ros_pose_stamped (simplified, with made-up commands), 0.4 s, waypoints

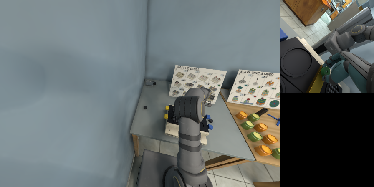R 388 -85 105, 3 14 -99, -99 14 -2, 17, tips 3 24 103, 20 50 104, 5 56 105. Base. Camera 20 176 694, 69 15 -71, 21 -98 0
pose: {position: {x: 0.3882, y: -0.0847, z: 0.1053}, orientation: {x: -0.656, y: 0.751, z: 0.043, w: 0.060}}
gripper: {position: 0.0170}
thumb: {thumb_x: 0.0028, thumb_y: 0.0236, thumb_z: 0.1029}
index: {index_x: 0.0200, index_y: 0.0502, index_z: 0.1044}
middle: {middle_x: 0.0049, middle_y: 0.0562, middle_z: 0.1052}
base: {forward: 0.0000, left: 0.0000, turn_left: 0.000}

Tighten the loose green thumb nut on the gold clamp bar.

pose: {position: {x: 0.3861, y: -0.0841, z: 0.1059}, orientation: {x: -0.532, y: 0.843, z: 0.032, w: 0.066}}
gripper: {position: 0.0020}
thumb: {thumb_x: 0.0230, thumb_y: 0.0575, thumb_z: 0.0868}
index: {index_x: 0.0178, index_y: 0.0370, index_z: 0.0983}
middle: {middle_x: 0.0040, middle_y: 0.0372, middle_z: 0.0962}
base: {forward: 0.0001, left: -0.0001, turn_left: 0.000}
